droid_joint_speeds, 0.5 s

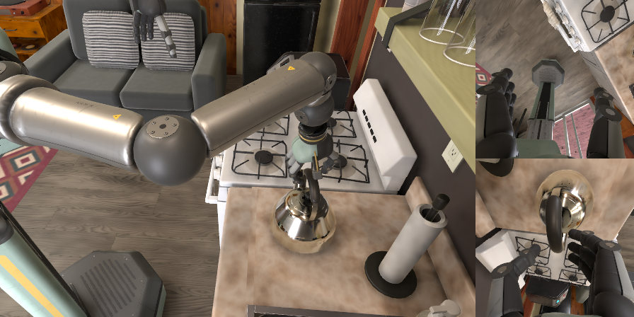R joints 93 73 -87 72 -81 0 -50, 570 -588 1081, 27 2 -96, -73 65 -19, 45, tips 0 -33 145, 23 30 146, 0 30 147, -23 30 147. L joints 145 -6 -121 87 -55 57 -85, 480 -76 1278, 0 0 -100, 0 -100 0, 126, tips 0 76 145, 23 -74 147, 0 -74 147, -23 -74 147. Torso joints 827. Camera 51 -863 1640, 50 53 -68, 73 -68 0

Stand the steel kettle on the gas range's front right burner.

[-0.12, -0.03, -0.04, -0.03, 0.16, 0.01, 0.02, 0.75, 0.000, 0.002, 0.000, 0.000, -0.004, 0.002, 0.000, -0.003, 0.000, 0.000, -0.003, 0.000, 0.00, 0.00, 0.00, 0.00, 0.00, 0.00, 0.00, 0.00, 0.000, 0.000, 0.000, 0.000, 0.000, 0.000, 0.000, 0.000, 0.000, 0.000, 0.000, 0.000, 0.001]
